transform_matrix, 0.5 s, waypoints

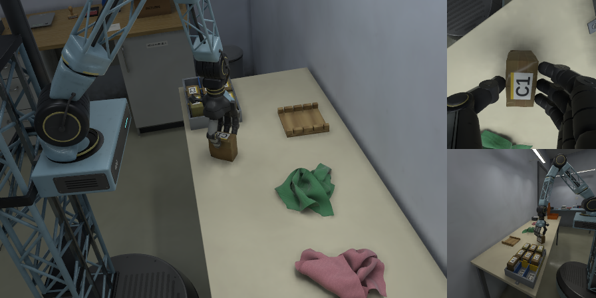R 461 254 92, 1 3 -100, 45 89 4, 50, tips 0 -38 176, 30 35 179, 0 35 179, -30 35 178. Camera 502 -1017 1019, -3 79 -61, 100 -4 -9
matrix: -0.893 0.449 0.014 0.461 0.450 0.893 0.034 0.254 0.003 0.037 -0.999 0.092; gripper: 0.050; thumb: 0.000 -0.038 0.176; index: 0.030 0.035 0.179; middle: 0.000 0.035 0.179; ring: -0.030 0.035 0.178

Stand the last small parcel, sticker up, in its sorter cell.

matrix: -0.893 0.449 0.014 0.461 0.450 0.893 0.035 0.254 0.003 0.037 -0.999 0.095; gripper: 0.033; thumb: 0.000 -0.027 0.173; index: 0.030 0.028 0.177; middle: 0.000 0.029 0.177; ring: -0.030 0.030 0.177
